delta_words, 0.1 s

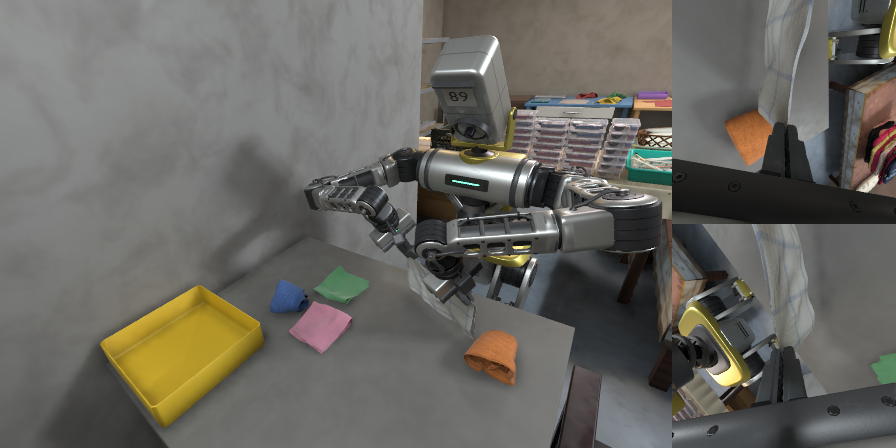R 157 499 774, 46 87 20, -79 50 -35, 2. L 248 498 568, 46 87 20, 79 -50 35, 2. Base. Camera 637, -4 45 89, 100 8 0

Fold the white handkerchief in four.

R right 0 tipaway 0 open 1 L right 0 tipaway 0 open 1 B500500500
